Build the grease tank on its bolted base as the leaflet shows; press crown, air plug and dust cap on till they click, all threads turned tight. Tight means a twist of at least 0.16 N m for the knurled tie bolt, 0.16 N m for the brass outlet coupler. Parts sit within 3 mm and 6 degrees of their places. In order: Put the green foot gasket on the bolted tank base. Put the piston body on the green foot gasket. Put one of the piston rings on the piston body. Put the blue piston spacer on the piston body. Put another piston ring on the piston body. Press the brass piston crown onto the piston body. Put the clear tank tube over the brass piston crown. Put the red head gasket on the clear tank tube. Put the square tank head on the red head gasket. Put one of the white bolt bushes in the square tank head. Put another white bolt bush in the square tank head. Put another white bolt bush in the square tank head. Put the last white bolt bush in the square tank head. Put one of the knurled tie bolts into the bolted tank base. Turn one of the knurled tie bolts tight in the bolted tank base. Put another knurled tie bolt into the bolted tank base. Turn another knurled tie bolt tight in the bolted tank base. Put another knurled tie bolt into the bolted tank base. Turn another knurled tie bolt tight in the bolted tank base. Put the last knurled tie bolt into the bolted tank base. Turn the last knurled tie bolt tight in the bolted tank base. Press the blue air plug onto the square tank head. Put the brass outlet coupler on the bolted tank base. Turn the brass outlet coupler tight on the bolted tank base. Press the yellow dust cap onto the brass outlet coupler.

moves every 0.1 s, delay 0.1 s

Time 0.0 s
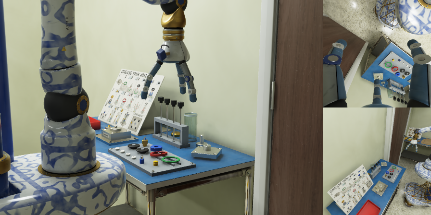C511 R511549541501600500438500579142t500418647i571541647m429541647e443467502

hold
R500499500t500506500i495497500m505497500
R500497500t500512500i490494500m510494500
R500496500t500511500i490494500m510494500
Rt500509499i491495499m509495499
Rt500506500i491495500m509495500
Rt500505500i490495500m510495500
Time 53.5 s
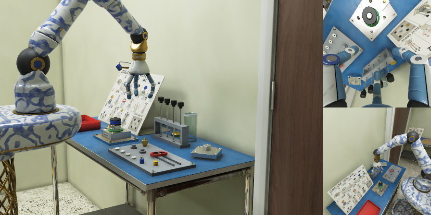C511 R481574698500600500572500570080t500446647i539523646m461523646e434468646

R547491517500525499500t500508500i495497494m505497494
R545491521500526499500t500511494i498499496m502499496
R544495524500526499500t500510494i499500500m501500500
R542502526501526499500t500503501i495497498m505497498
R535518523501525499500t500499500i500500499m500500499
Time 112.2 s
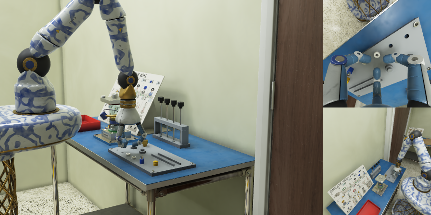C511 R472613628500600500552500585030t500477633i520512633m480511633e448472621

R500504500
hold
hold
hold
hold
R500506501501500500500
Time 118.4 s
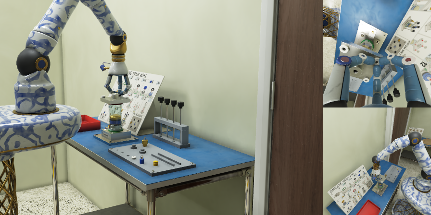C511 R456576710501600501588499547012t500486633i511507633m488507633e423465654

R501481497t500495500i505503500m496503500
R503474488t500493500i508504500m493504500
R506473477m494503500
R509487465500499500500
R511505456
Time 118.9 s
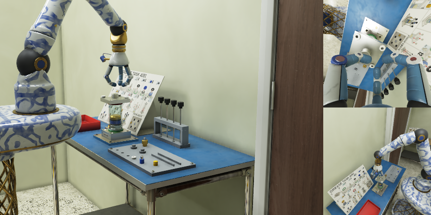C511 R458565703501600501588498547028t500478633i519511633m481511633e419460647

R511515454499499500500
R511518454499499500500i500500499
R511519455
R512520454500499500500
R512520455
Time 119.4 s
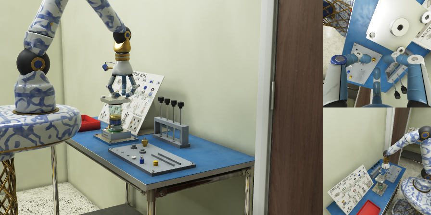C511 R464574677501600501587499549030t500477633i520511632m480511633e419457637

R511519454500499500500
R511519455499499500500
R511520455499499500500
R511520454
R511519455500499499500
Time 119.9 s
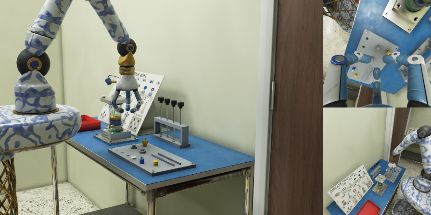C511 R470586652500600501586499551030t500477633i520511632m480511633e425458630

R511520455
R511521455500499499500
R510524457
R509528461499499500500
R507534470
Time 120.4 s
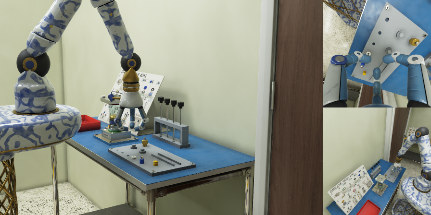C511 R476598627501600502585498553030t500477633i520511632m480511633e437463620

R506538479499499499500
R503532488
R500523495
R500512499
hold
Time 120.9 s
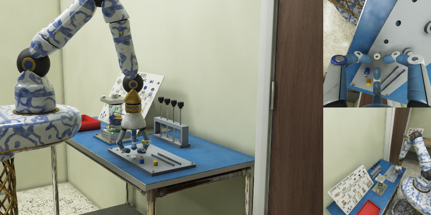C511 R477615618501600501584499554030t500477633i520511632m480511633e451475616

hold
hold
hold
hold
R500507500
R499514500
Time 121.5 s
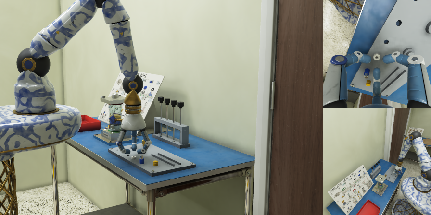C511 R478615618501600501584499554030t500477633i520511632m480511633e452476616

R499515500
R500512500
R500507500
hold
hold
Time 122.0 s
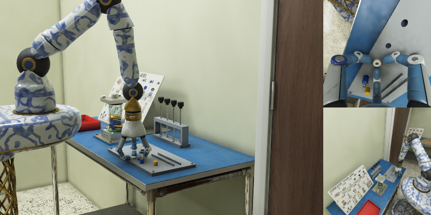C511 R478621618501600500584499554029t500477632i520511632m480511632e456480616

R500498500t500505500i496498500m504498500
R500496500
R499496500i496498500m505498500
Rt500503500i496498500m504498500
Rt500503500i496498500m504498500
Rt500503500i496498500m504498500
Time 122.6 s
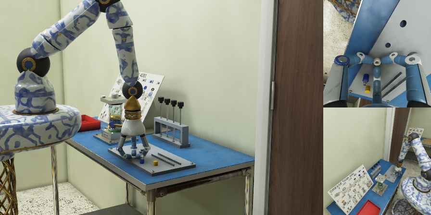C511 R477620619501600501584499554019t500483632i515509632m485509633e455479616

Rt500504500i496497500m504498500
R500499500t500504500i496497500m504498500
R500493500t500502500i498499500m502499500
R500486500500499500500t500502498i496498497m503498497
R499478502500497500500t500504496i493496494m507496494
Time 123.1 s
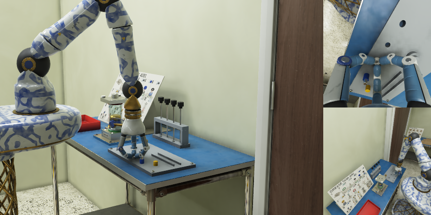C511 R477619619501600501584499554011t500486633i512507634m488507634e455478616

R499471506500495500500t500506495i490494492m509494492
R495465514500494500500
R490462523500492501500i491495493
R487466532500491501500
R484472538500492500500
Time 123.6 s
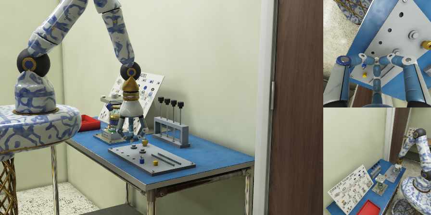C511 R475602625501600501578499562012t500486633i512507633m488507633e441466618

R483475541500492500500
R483477541500491501500
R483478541500491501500
R482479542501492501500
R482479543501492501500
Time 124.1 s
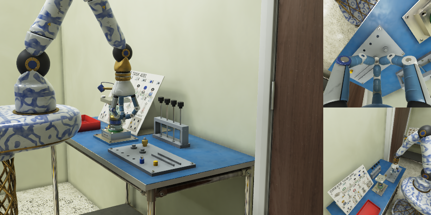C511 R466588647502600500567499574012t500486633i512507633m488507633e425458627

R483478543500491500500
R483478542500491500500
R482479541501492501500
R483479540501492501500
R484481538500492501500
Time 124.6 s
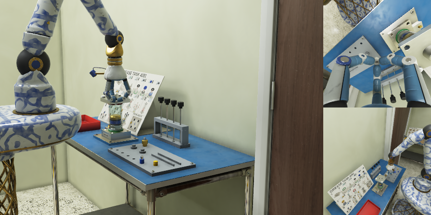C511 R456576670502600500554499584012t500486633i512507633m488507633e415454631

R488485530500494501500
R492490520501496500500
R496494510
hold
hold
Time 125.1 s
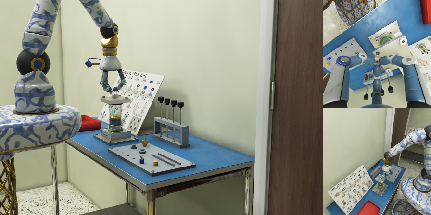C511 R450568684502600501546499589012t500486633i512507633m488507633e412454634

hold
R499508500
R499514501
R500514501
R500512500e510504503
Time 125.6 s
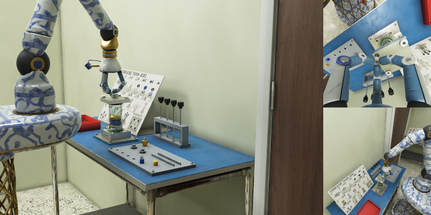C511 R450572685501600501546498589012t500486633i512507633m488507633e414455635

R499510499
R500508499
R500504500
hold
Ri490495492m509495493
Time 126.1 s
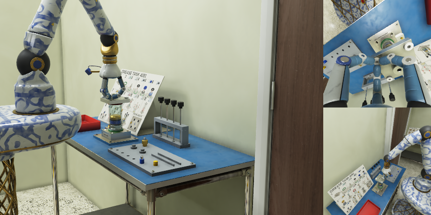C511 R450577685501600501546498589012t500486633i512507633m488507633e418456636

hold
Rt500505497i492496494m507496495
Rt500502499i497499498m503499498
Rt500499500i501500500m499500500
Rt500498500i501501500m499501500
R500498500500499500500t500497500i502501500m498501500
R500491500500497500500t500495500i505503500m495503500
R503483501500492500500t500491500i509505500m491505500
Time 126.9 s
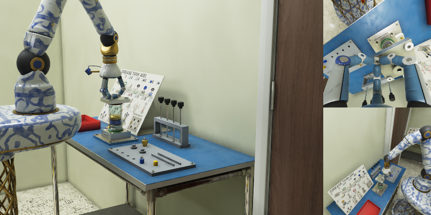C511 R450576685501600501545498589014t500484633i512507633m487507633e418456636

R515479505500479500500t500491500i509505500m491505500
R529480511500466501500
R540489515500460501500
R544500516500457500500
R545506516501456499500
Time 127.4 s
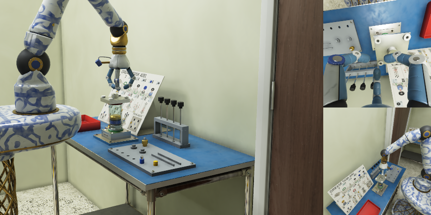C511 R461567689500600501500499600036t500474633i522513633m478513633e422458635

R547507517501456499500
R547508517501456499500
R546509517501457499500
R544508516501458499500
R541507515501461499500
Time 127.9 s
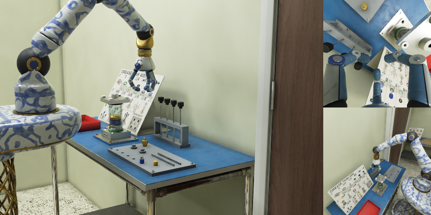C511 R484570697499600500430499572036t500473633i522513633m477513633e445473639

R532506512501470499500
R522505508501479498500
R511503504501489498500
hold
R500500501
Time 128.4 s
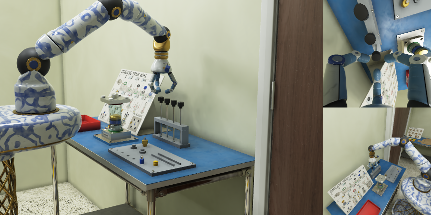C511 R502573703500600500402500521036t500473633i522513633m477513633e455485642

hold
hold
R500505500
R499510501499500499500
R499512502
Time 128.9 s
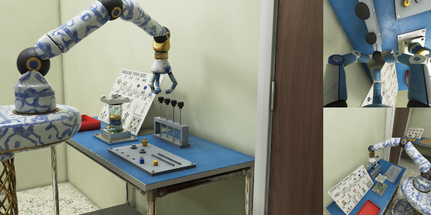C511 R502574704500600500402500521036t500473633i522513633m477513633e455486643

R500513501
R501512499
R500509500
hold
R500501500
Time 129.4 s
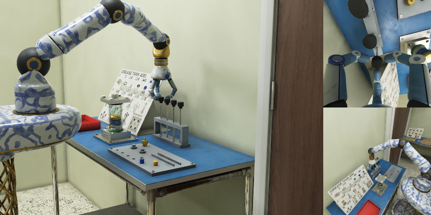C511 R502581704501600499402501521036t500473633i522513633m477513633e457488644

hold
hold
Rt500505500i497498500m503499500
Rt500507500i495497500m505498500
Rm505497500
Rt500504500i495497500m505497500
